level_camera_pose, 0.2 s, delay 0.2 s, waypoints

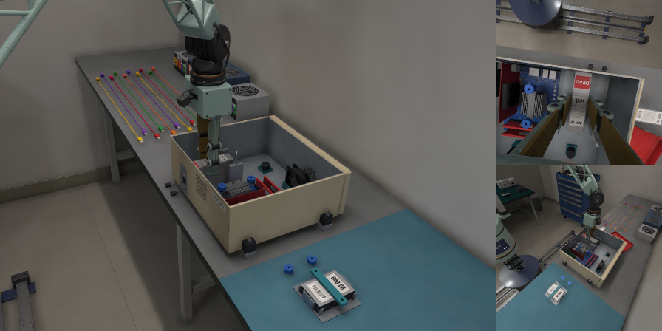R -84 613 1017, 0 100 0, -49 0 87, 38. Base. Camera 1512, 2 52 85, 100 -5 0
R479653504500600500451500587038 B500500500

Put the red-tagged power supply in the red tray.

R479635504500600500451500587028
